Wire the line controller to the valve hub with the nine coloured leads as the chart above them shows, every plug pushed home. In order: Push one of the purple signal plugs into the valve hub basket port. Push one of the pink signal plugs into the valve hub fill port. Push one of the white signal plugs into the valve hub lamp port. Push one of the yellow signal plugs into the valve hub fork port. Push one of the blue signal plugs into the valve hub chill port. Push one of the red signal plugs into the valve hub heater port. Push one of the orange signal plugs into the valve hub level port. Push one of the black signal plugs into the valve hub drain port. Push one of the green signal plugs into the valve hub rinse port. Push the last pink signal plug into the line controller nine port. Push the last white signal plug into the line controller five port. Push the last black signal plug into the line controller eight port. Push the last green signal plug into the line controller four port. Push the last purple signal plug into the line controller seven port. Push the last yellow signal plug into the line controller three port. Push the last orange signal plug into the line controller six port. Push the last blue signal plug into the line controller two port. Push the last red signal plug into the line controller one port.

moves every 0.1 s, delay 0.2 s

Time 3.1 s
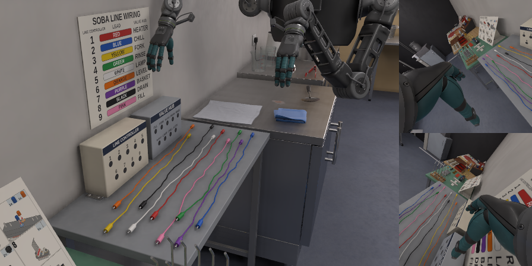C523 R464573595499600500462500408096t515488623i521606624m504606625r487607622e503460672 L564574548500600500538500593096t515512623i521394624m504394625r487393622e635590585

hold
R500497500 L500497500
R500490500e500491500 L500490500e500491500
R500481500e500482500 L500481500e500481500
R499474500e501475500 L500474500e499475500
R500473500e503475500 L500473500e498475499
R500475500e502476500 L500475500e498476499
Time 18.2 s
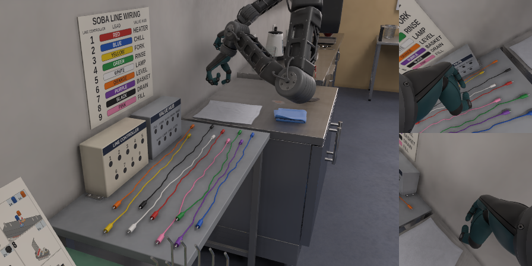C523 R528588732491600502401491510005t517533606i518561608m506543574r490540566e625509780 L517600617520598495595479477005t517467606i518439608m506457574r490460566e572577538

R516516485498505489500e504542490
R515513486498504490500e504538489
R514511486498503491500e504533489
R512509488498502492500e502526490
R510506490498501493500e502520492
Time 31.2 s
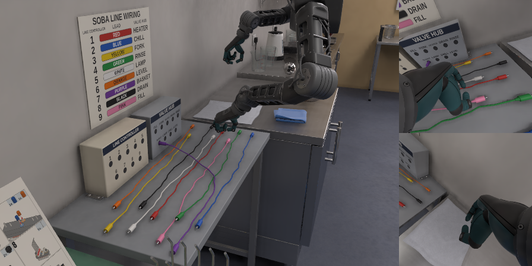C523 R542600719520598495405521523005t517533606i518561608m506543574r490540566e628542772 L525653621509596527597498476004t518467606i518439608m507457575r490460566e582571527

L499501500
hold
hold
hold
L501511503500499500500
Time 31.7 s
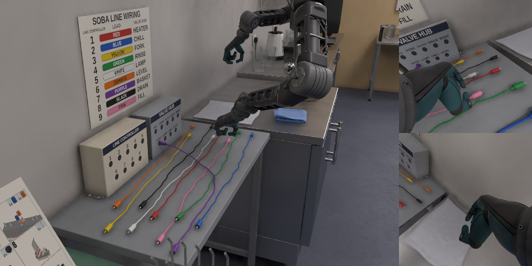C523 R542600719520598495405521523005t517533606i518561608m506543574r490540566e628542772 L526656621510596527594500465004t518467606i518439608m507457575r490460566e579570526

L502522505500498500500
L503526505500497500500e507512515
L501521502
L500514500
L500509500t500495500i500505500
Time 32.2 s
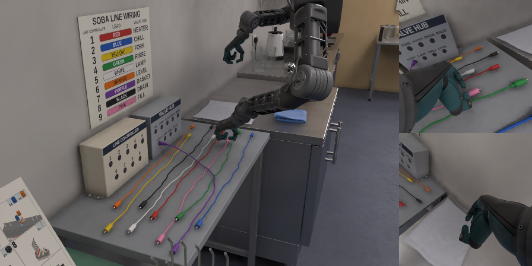C523 R542600720520598495405521523005t517533606i518561608m506543574r490540566e628542772 L526663623510596527595500467004t518467606i518439608m507457575r490460566e581574530

L500505499
L499503500i501505500
L500502500i501505500
L501501500t500500499i501502499m500500499
Lt500495496i501507496m500500497r500500497
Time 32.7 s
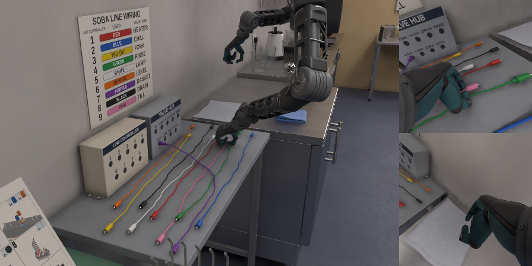C523 R542600719520598495405521523005t517533606i518561608m506543574r490540566e628542772 L526667623509596527595500468000t518464606i519443608m507457575r490460566e582575533

L501500499t501489494i502512493
L501497499t500492496i501509496m500500497r500500497
L500493500t500495498i501504498m500500497r500500497
L500487500i501504498m500500497r500500497
L500484500i501505498m500500497r500500497
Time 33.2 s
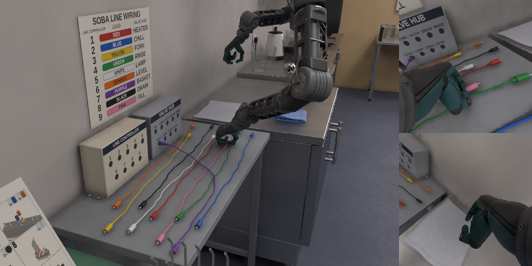C523 R542600719520598495405521523005t517533606i518561608m506543574r490540566e628542772 L527667623509596527595500468000t518463605i519447607m507457571r490460563e582575532

L500489499m500500497r500500497
L500496500
Lt501494498m500500497r500499497
hold
hold
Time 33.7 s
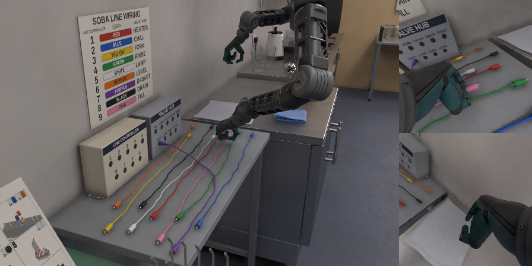C523 R542600719520598495405521523005t517533606i518561608m506543574r490540566e628541772 L527662623509596527595500468000t517463606i519446608m507456567r490460559e582573530

L499490499500496499500i501506497m500499498r500499499
L496480497500491498500
L491472491500483497500
L484470485499477497500t501494497m500499499r499499500
L479472480499474496500t501493497i501507496e511500500
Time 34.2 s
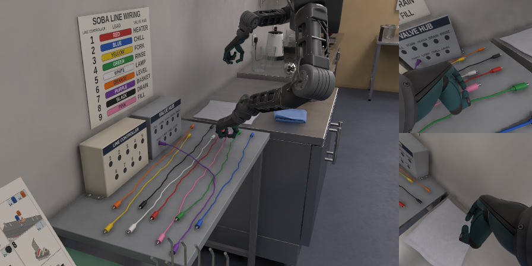C523 R542600719520598495405521523005t517533606i518561608m506543574r490540566e628541772 L526658622509596528596499473000t517463606i519446608m507456563r490458556e583573529

L474477478498474496500t501492496i501508495
L471482475498474496500t501491495i502509495
L471485475499474496500t501489494i502510494
L470488474499474496500t501491495i502509495
L468491475498474496500t501494498i500506497r500499499e494511516
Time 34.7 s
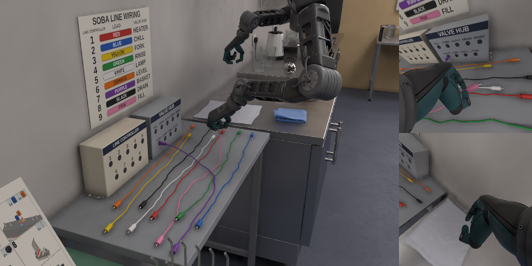C523 R542600719520598495405521523005t517533606i518561608m506543574r490540566e628542772 L516646614504596529599493512000t517463606i519446608m507455562r489457556e588573530

L467493475498474496500t502494497i499506496
L467494475498474496500t502492496i499508495
L467496475499474495500t501493497i500507496
L465497476499474496500t502492496i502508495
L464498477498474496500t501493497i501507496
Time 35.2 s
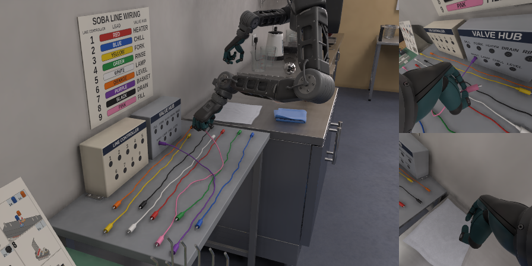C523 R542600719520598495405521523005t517533606i518561608m506543574r490540566e628542772 L500641601497596527583487554000t517463606i519446608m507455562r489456555e586578538

L465499479498474496500t502492496i502508495e472510527
L467500482498476496500t502491495i502509494
L469501485498478496500t502489495i502510494
L473502492499483497500t502491496i498509495
L477502497499488498500t501495498i496505497
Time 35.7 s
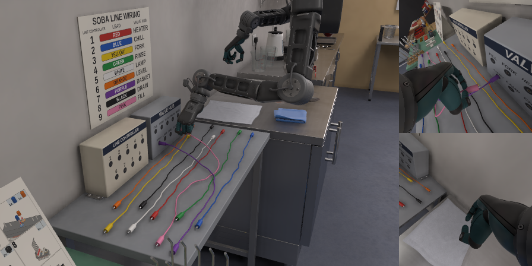C523 R542600719520598495405521523005t517533606i518561608m506543574r490540566e628542772 L481640588493597523545483587000t517463606i523447608m507455562r489456555e574584551

L482502501499493499500t502493497i501508496
L487500503t502494497i502507496
L492500503i501507496
hold
hold
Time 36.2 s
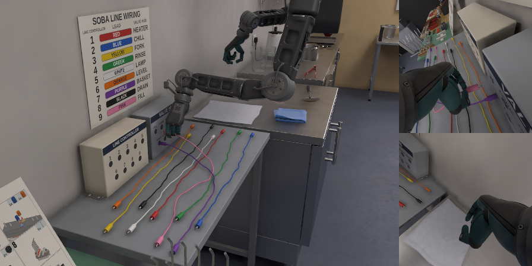C523 R542600719520598495405521523005t517533606i518561608m506543574r490540566e628542772 L470641587492598520527483595000t517463606i520446609m507455562r489456555e563585561

hold
L496499501
L492498502
L490498504
L491500504
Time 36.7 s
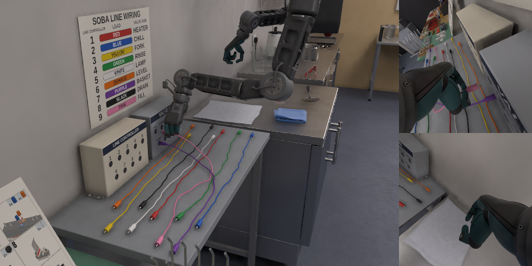C523 R542600719520598495405521523005t517533606i518561608m506543574r490540566e628542772 L469641587492598520527483595000t517463606i519446609m507455562r489456555e562584562

L492500503
L493500503
L494500503
L494500504
L492498505t502493497
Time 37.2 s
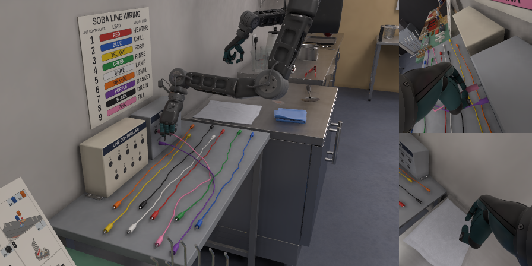C523 R542600719520598495405521523005t517533606i518561608m506543574r490540566e628542772 L464641588492598520527483595000t517463606i519446609m507455562r489456555e558584564

L490496506t502492496i502509495
L490495505t502491496i502510494
L491495505t503489495i503511493
L491496506t503489494i502513491
L491497508t504488493i503514490
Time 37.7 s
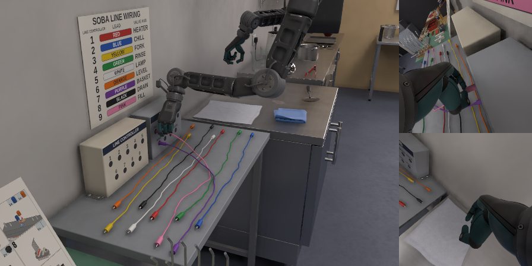C523 R542600719520598495405521523005t517533606i518561608m506543574r490540566e628542772 L463641589493598519526483595000t516462606i520446610m507455562r489456555e556583566

L491498506
hold
L495498503
L497499502
L501500499
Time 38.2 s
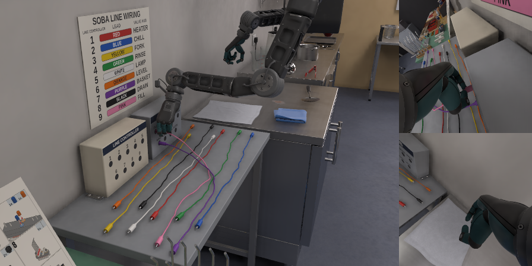C523 R542600719520598495405521523005t517533606i518561608m506543574r490540566e628542772 L462641590493598519526483595000t515461606i519445609m507455562r489456555e555583567

L504501498e505500492
L504501498
Lt502489494i503512492
L503500498500500500500t502487493i503513492
hold
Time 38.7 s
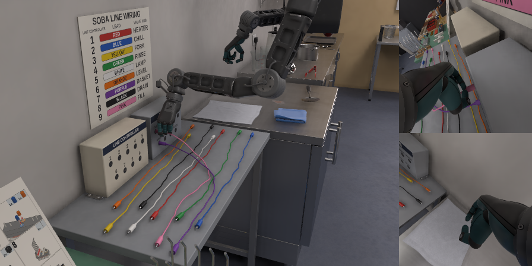C523 R542600720520598495405521523005t517533606i518561608m506543574r490540566e628542772 L462641590492598520527483595000t517462606i519446608m507455562r489456555e556583565

hold
L501501499t502488493r500500501
Lt501492495i502507494m500500502r501501503
L501500499t501501500i500497498m500502506r501503506
Lt500507501i499491499m499501508r501504508
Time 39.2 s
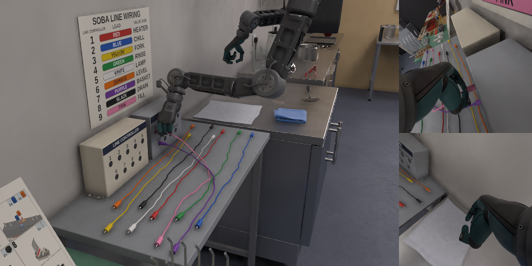C523 R542600720520598495405521523005t517533606i518561608m506543574r490540566e628542772 L463641589492598520527483595000t517462606i519447608m507455562r489456555e556583565

Lt500508502i499490500r500502507
L500498500t499507501i498492501m500500506r500500505
L501493500t500503499i499497500m500500502
L504487499500501500500t500500499m500500503
L513483500500503500500i500501500
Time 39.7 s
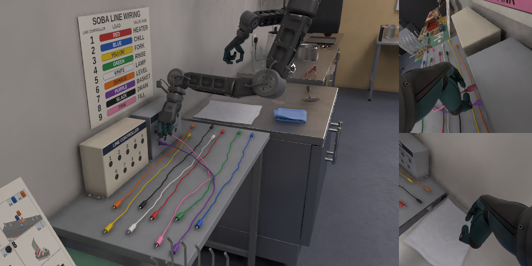C523 R542600719520598495405521523005t517533606i518561608m506543574r490540566e628542772 L463641589492598520527483595008t517470608i518436608m506456571r490460565e556583565

L522483504500507501500
L532487515501514502500
L538492525501521503500t500498500
L540498533502528504500t500497499i500503499m500500499r500500499
L540503536502533505500t500498500i500503500m500500501r500501500e528495470
